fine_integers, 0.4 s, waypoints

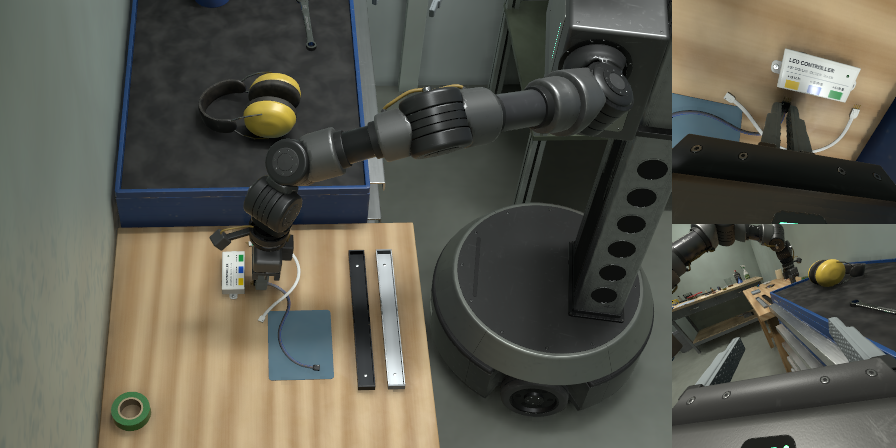R 433 -71 130, 18 98 -7, 98 -19 -4, 110. L 614 583 22, 10 3 -99, 19 -98 -1, 9. Camera 382 1719 1634, 6 -62 -78, -99 -13 3
43288,-7110,12978,-14145,-11334,-12800,11000,61440,58261,2201,-31040,-2931,-1669,889

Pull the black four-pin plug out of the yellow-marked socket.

43235,-7107,13009,-14139,-11338,-12806,11000,65897,62783,16755,-28454,-4327,-7292,7
